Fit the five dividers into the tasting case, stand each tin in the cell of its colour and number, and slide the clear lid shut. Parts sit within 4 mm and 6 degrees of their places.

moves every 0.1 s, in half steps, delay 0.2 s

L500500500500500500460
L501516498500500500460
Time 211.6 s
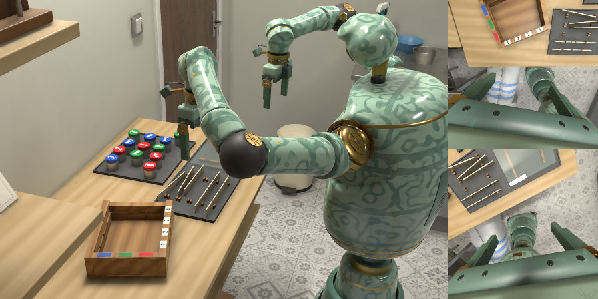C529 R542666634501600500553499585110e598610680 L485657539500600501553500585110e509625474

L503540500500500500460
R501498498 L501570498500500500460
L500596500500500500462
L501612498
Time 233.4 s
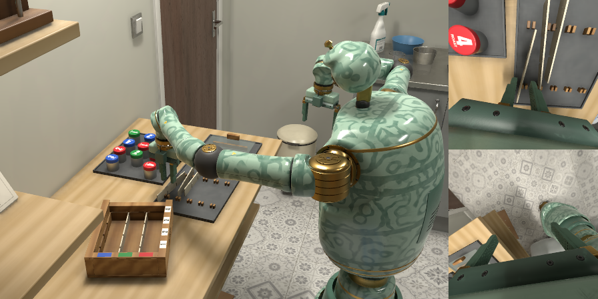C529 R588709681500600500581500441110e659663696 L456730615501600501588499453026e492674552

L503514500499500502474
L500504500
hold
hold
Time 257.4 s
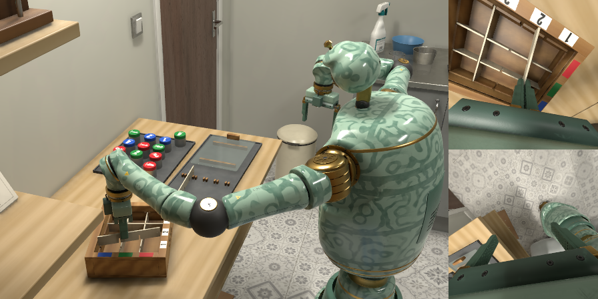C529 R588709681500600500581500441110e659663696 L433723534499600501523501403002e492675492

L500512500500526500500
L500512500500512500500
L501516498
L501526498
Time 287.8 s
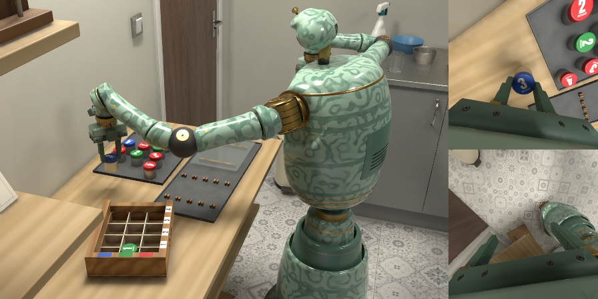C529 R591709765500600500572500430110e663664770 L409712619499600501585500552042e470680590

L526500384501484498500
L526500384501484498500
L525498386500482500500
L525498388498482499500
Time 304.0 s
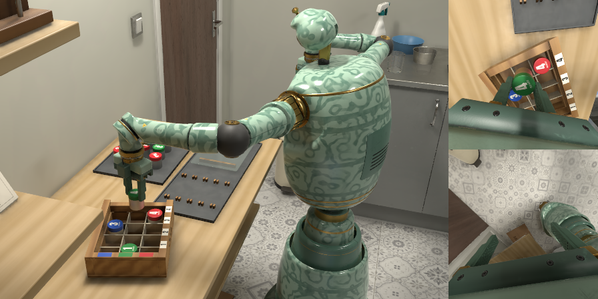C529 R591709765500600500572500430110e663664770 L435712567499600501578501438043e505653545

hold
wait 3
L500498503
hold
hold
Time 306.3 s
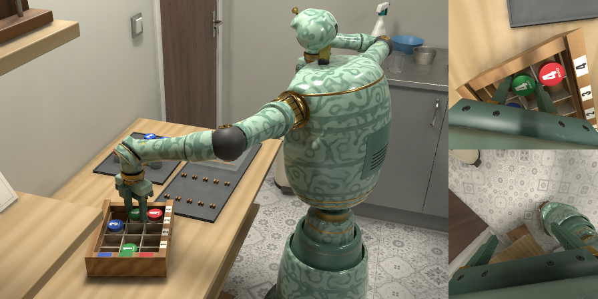C529 R591709765500600500572500430110e663664770 L435729567499600501578501438048e503656546

L502454504500502500505
L502460533500504500500
L503470565500508500500
L504486595500510500500
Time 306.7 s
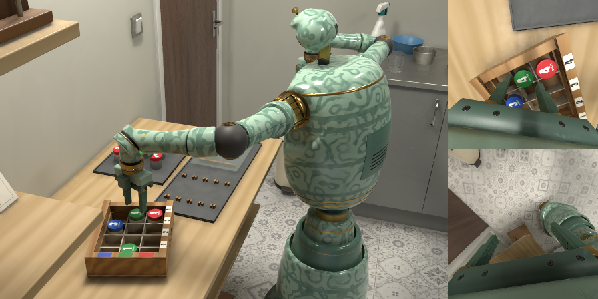C529 R591709765500600500572500430110e663664770 L435720568499600500578501437053e504654545

L506500612500512500500
L505506619500512500500
L505506619500512500500
L507506620501514498500
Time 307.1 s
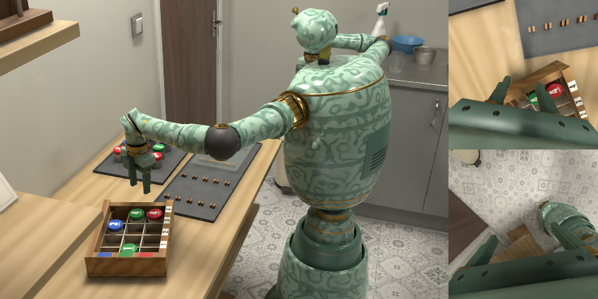C529 R591709765500600500572500430110e663664770 L436718590499600500572501431053e499657548

L507506620501514498500
L505506619500514500500e444554568
L505504619502512501500
L507504620502512501500
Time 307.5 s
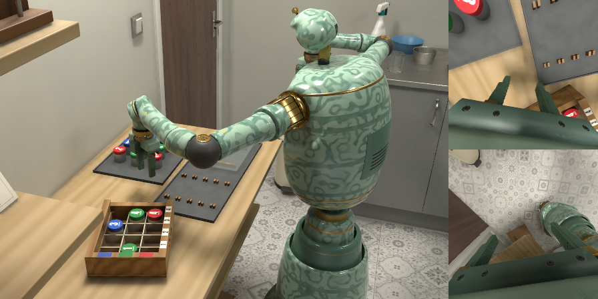C529 R591709765500600500572500430110e663664770 L438720617500600501565501424053e486670559

L507506620500514500500
L507506620500514500500
L506506617502512501500
L506504614502512501500
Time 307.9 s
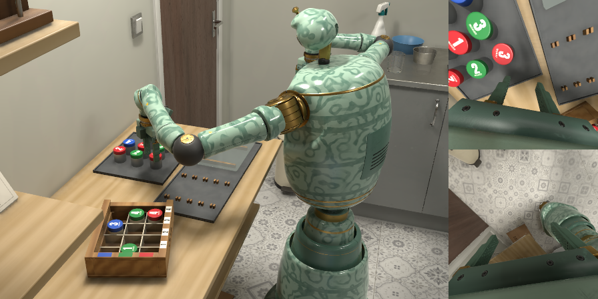C529 R591709765500600500572500430110e663663770 L440721643500600501557501418053e475679578

L507504607502512501500
L506504583502508501500
L504502555502506501500
L501500524
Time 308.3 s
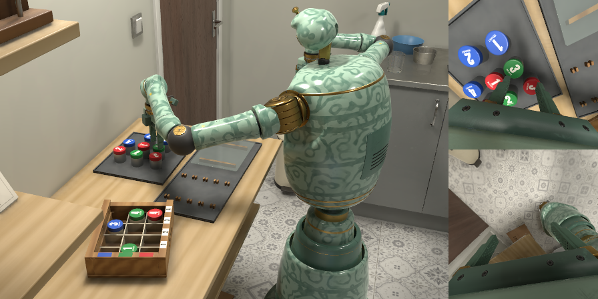C529 R591709765500600500572500430110e663663770 L441722668500600501550501413053e469683600

hold
hold
L501500498500500500500
hold
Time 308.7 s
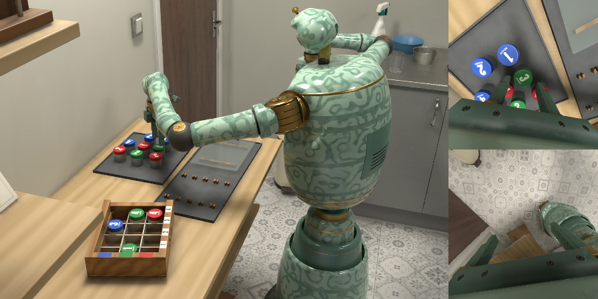C529 R591709765500600500572500430110e663663770 L442722673499600501548502412053e469684607

L500506500
L500522500
L500532500
L500534500
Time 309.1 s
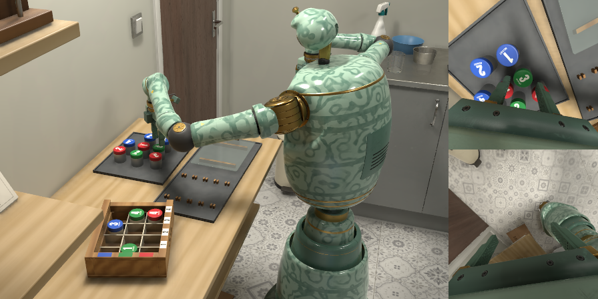C529 R591709765500600500572500430110e663663770 L442723673499600501548502412053e469684607

L500528500
L500516500
L500506500500500500460
L501502498500500500460
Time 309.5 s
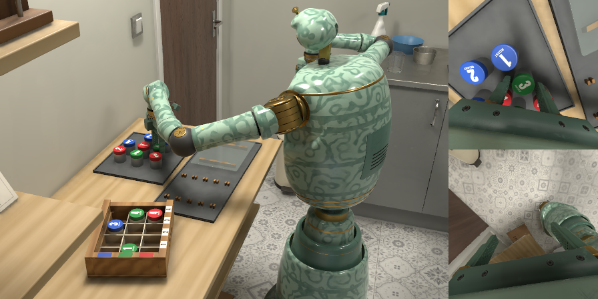C529 R591709765500600500572500430110e663663770 L441730673500600501548501412053e470688607

L501500498500500500460
L501500498500500500490
L501492498500500500490
L501476498500500500490
L500452500
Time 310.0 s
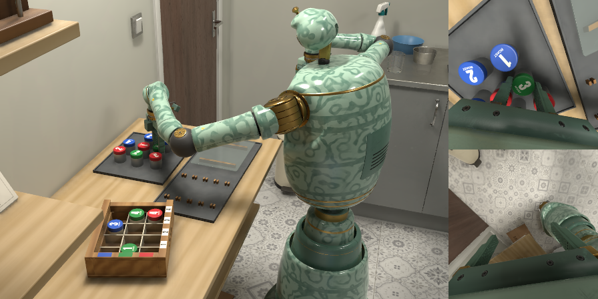C529 R591709765500600500572500430110e663663770 L441731673499600502548502412043e470689606

L500430500
L500424484500488500500
L499436457500464500500
L498458428498440499500
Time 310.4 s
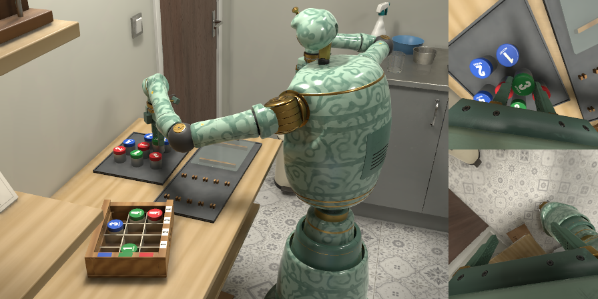C529 R591709765500600500572500430110e663663770 L441721673499600502548502412043e469683607

L497482404498422499500
L496496392500414500500
L496500390501410498500
L496500390501408498500
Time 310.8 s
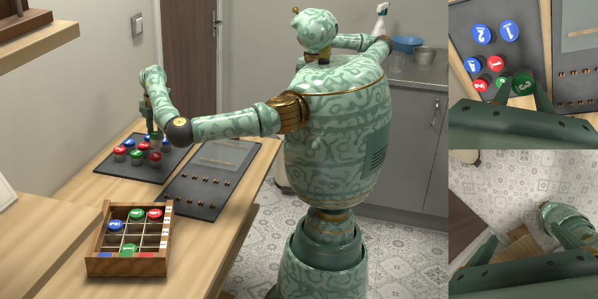C529 R591709765500600500572500430110e663663770 L441712659499600501579501439043e469674593

L497500391498410499500
L498500389498410499500
L497500391498410499500
L497500391500412500500
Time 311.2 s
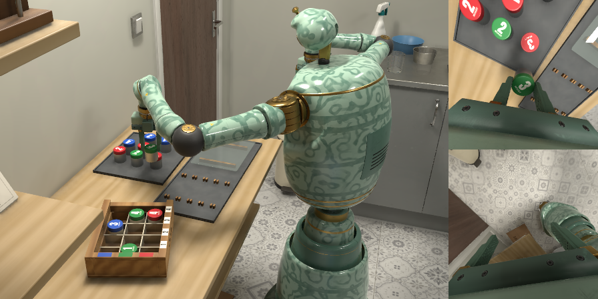C529 R591709765500600500572500430110e663663770 L439712635499600501600501504043e476670573

L497500391500410500500
L497500391500410500500
L496500392498412499500
L496500392498410499500
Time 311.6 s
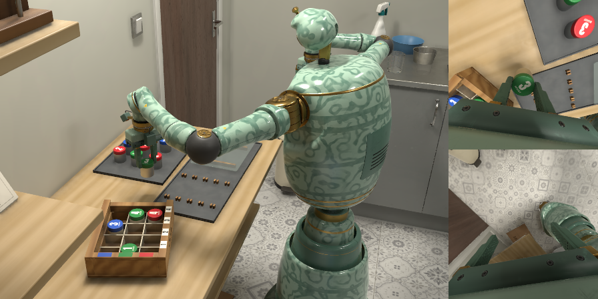C529 R591709765500600500572500430110e663663770 L438712611500600501574500567043e488666557

L496498392499410502500
L497498391499412502500
L499498392500412500500e540490474
L496500395500412500500e535492480
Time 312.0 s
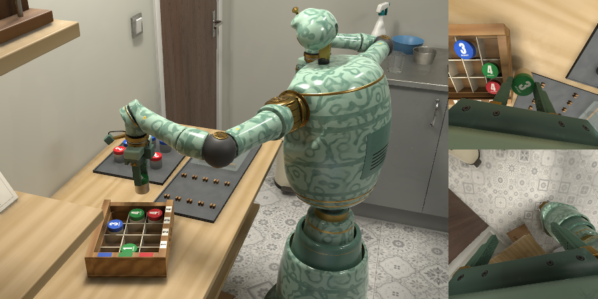C529 R591709765500600500572500430110e663663770 L437712587500600500515500599043e498663548

L495500400499416502500e528490485
L498498415499430502500e519490490
L500498438499448502500e514492493
L499500463499470502500
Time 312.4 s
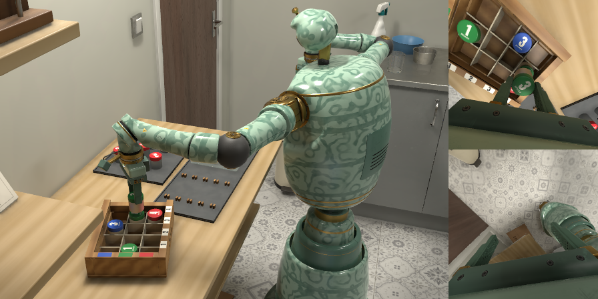C529 R591709765500600500572500430110e663664770 L436712563500600501450499586043e506660543

L499500486498488499500
hold
hold
hold
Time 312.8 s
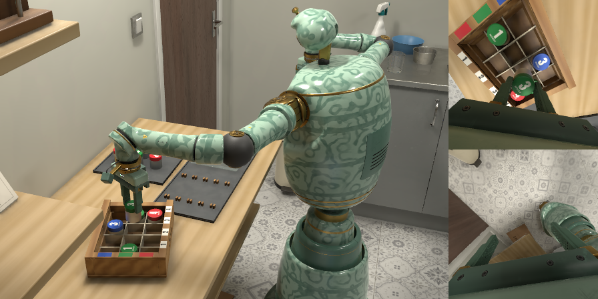C529 R591709765500600500572500430110e663664770 L435712554500600501429499570043e508659542

L501516498500502503500
L500534500
L500544500
L502548501
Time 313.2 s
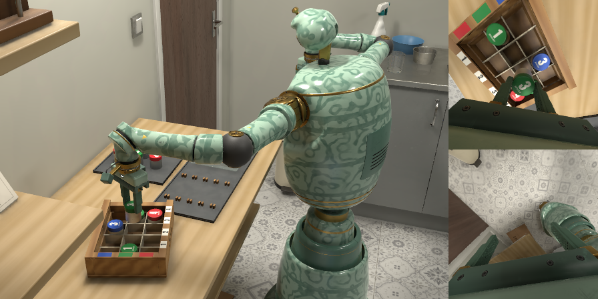C529 R591709765500600500572500430110e663664770 L435714554499600500429499571043e508659542

L503548500
L501542498
L500530500
L500518500500500500510
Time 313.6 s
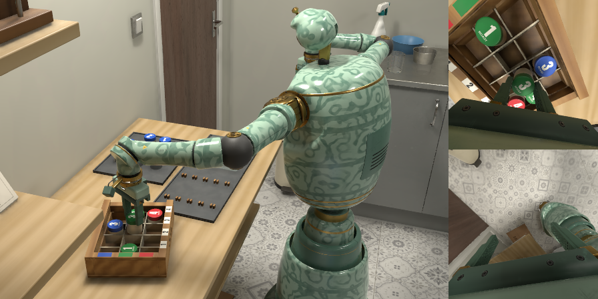C529 R591709765500600500572500430110e663664770 L435724554499600500429499571043e507660542

L500506500500500500505
hold
hold
L502498501
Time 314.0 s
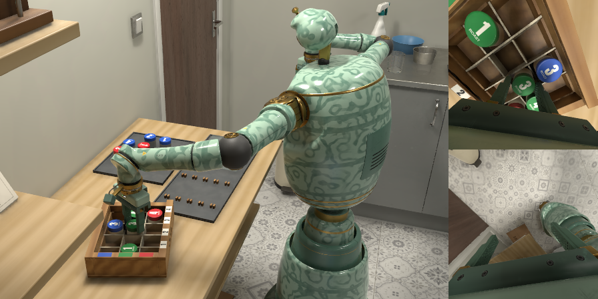C529 R591709765500600500572500430110e663664770 L435729554499600500429499571049e507661543

L502486501
L501470498
L501458498e505502497
L502454504500502500505
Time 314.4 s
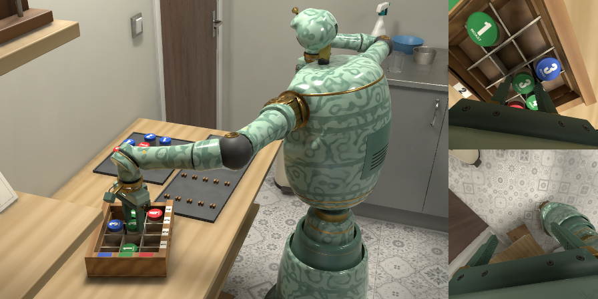C529 R591709765500600500572500430110e663664770 L435727554499600500430499571048e507661543

L502462533500510500500
L503474565500520500500
L503488593500528500500
L506500609500532500500
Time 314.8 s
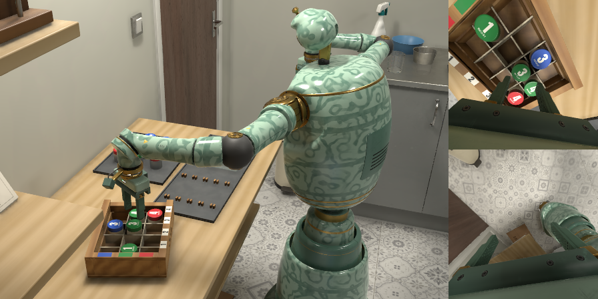C529 R591709765500600500572500430110e663664770 L436718559499600500433499575053e508660542

L506506614501536498500
L506506617501536498500
L506508617500536500500
L505508616500536500500
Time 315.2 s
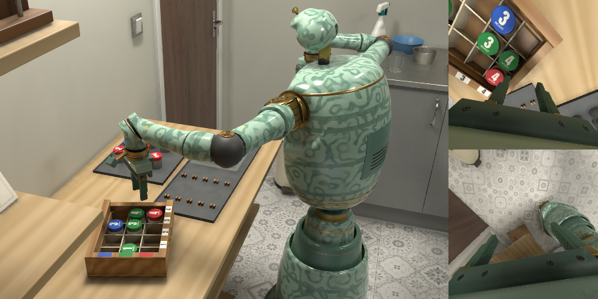C529 R591709765500600500572500430110e663664770 L437718583499600501454499589053e502661546

L505506616500534500500
L505506616500534500500
L506504614502536501500
L506504614502536501500e447522567
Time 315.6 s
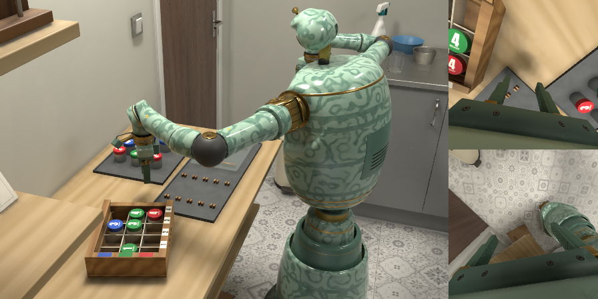C529 R591709765500600500572500430110e663664770 L438720606499600500476499597053e491666554

L505506616500536500500e447518576
L505506616500534500500
L506506612500534500500
L505504603502532501500
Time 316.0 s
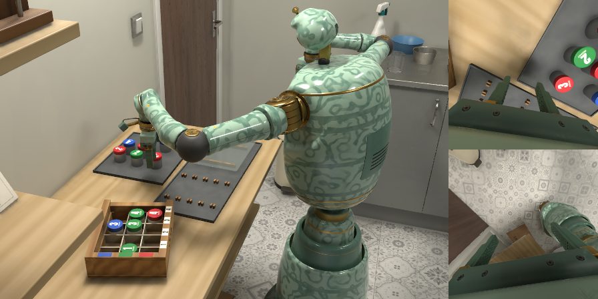C529 R591709765500600500572500430110e663664770 L440721635499600501507499600053e479671569

L504502579502524501500
L505502554500516500500
L502500525500508500500
hold
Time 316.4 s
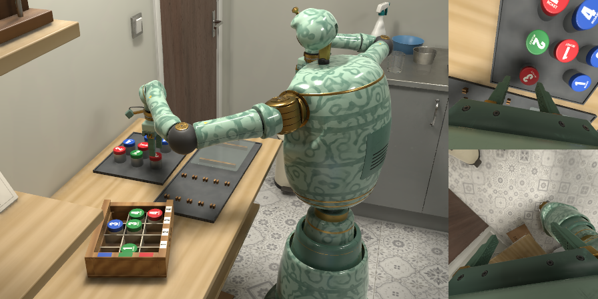C529 R591709765500600500572500430110e663664770 L441722655499600501528500596053e471675587

hold
L501500498
hold
hold
hold
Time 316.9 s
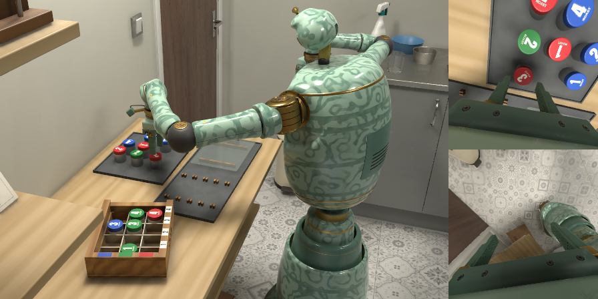C529 R591709765500600500572500430110e663664770 L442723657499600501530500595053e470676590

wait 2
L497514497
L494528498501500498500
L496534499
L498532499
L500522500
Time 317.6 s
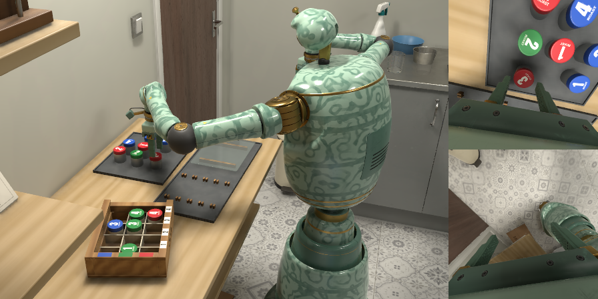C529 R591709765500600500572500430110e663664770 L441726657500600501530499595053e470677590

L500512500502500501460
L503504500502500501460
L501500498500500500460
L501500498500500500490
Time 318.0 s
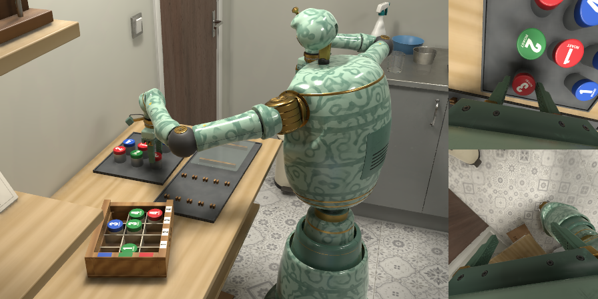C529 R591709765500600500572500430110e663664770 L440731657500600502530498595050e471679590

L500496500500500500490
L500484500500500500490
L500466500
L501442498
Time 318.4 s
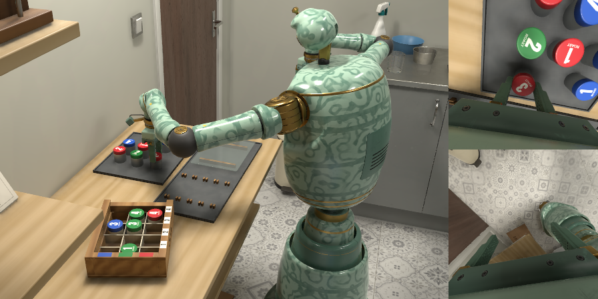C529 R591709765500600500572500430110e663664770 L441731657500600502530498595043e471679590

L501424493500504500500
L503426474500516500500
L505440447498530499500
L507466420498546499500
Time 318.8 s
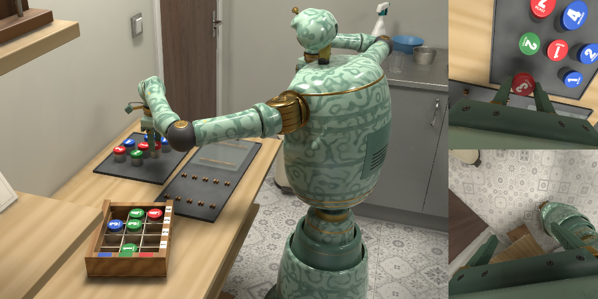C529 R591709765500600500572500430110e663664770 L441719656499600502531498595043e470674589

L509490401498558499500
L510500394498564499500
L510502394498564499500
L510502394498562499500
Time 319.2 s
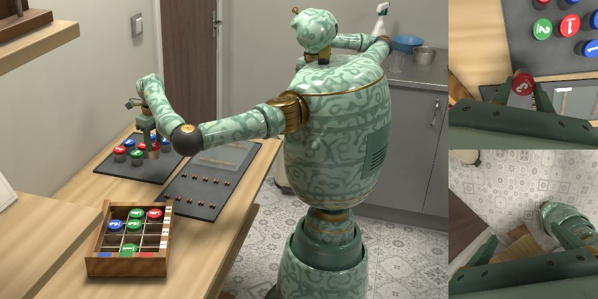C529 R591709765500600500572500430110e663664770 L442711637499600502565499576043e475671576

L511500392498562499500
L510500394498564499500
L510500394498564499500
L510500394500564500500
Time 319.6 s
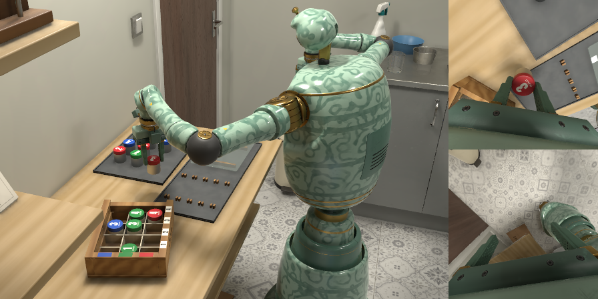C529 R591709765500600500572500430110e663664770 L444712614500600501593500537043e487667558

L510500394500564500500
L510500394500564500500
L510500397500562500500e557496466
L510500397500562500500
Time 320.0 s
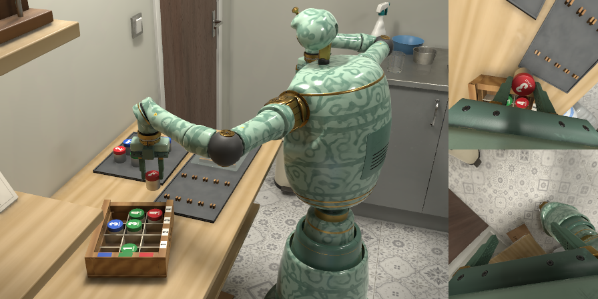C529 R591709765500600500572500430110e663664770 L446712591500600501599500489043e501661546

L510502397500564500500
L509502398500562500500
L509500408499558502500
L506500430499544502500
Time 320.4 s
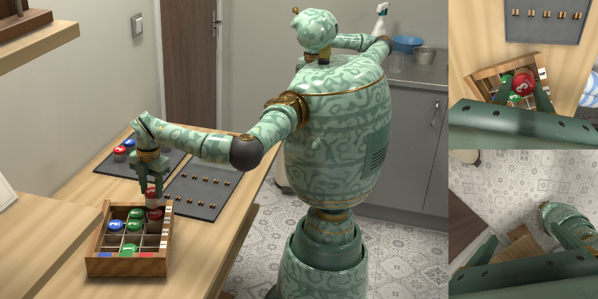C529 R591709765500600500572500430110e663664770 L447712567500600501583501445043e514660539

L506500453500530500500
L504498477500516500500
L501498493
hold
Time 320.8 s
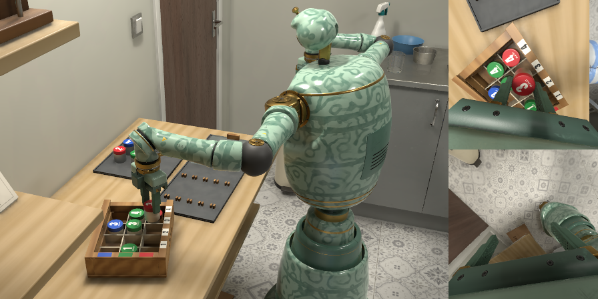C529 R591709765500600500572500430110e663664770 L448713554499600501563501423043e520662537

hold
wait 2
L500498503
hold
hold
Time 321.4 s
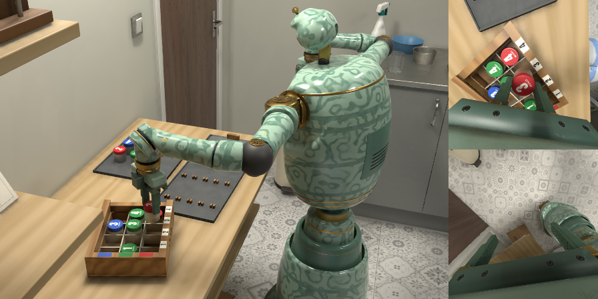C529 R591709765500600500572500430110e663664770 L448712553499600501563501422043e520662537

hold
L500518500e497512500
L500538500e497518500
L500548500
L502548501499498502500
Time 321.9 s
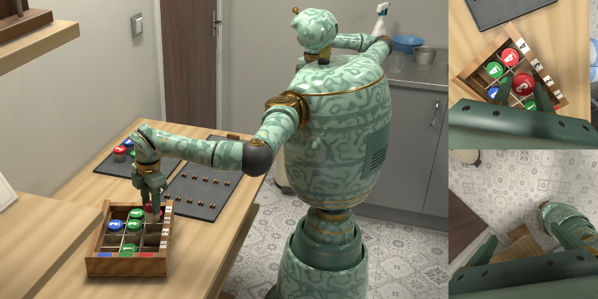C529 R591709765500600500572500430110e663664770 L448714554499600501563501422043e520663537

L503546500
L501542498500500500500
L500530500
L500518500500500500510
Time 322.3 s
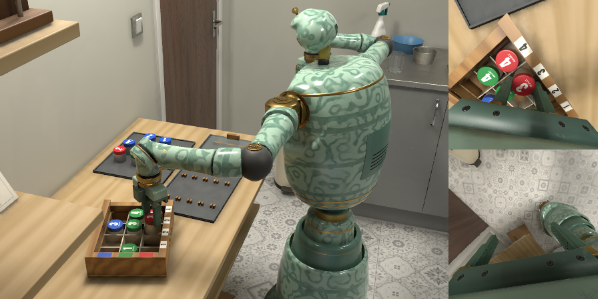C529 R591709765500600500572500430110e663664770 L448725554499600500563501423043e520666537

L503508500500500500505
hold
hold
L500496500
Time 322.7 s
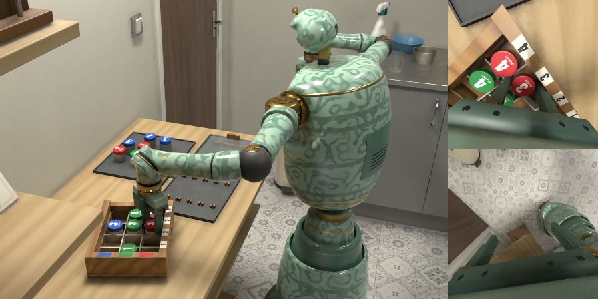C529 R591709765500600500572500430110e663664770 L448730554499600501563501423048e519666537

L500484500
L500470500
L500458500e504498498
L499454504500500500505
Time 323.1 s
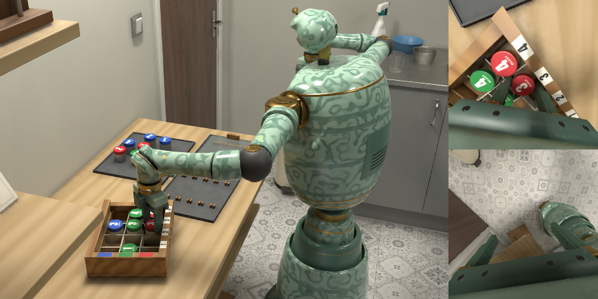C529 R591709765500600500572500430110e663664770 L448728554499600500563501422048e519666537

L492460532500504500500
L481470567500508500500
L473486598500512500500
L471500613500514500500
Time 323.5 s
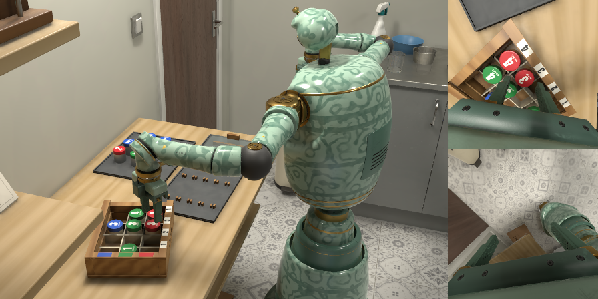C529 R591709765500600500572500430110e663663770 L448720555499600500563501422053e519664537

L470504621500514500500
L470506621500514500500
L468506619500514500500
L468504619502514501500
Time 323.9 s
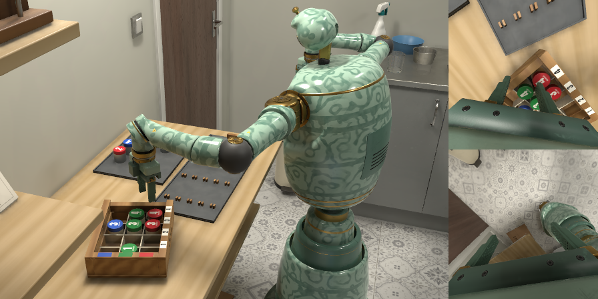C529 R591709765500600500572500430110e663663770 L442718581499600500554501416053e505664543

L470506621502514501500
L470506621502514501500
L470504621502514501500
L468504619502512501500e439508589
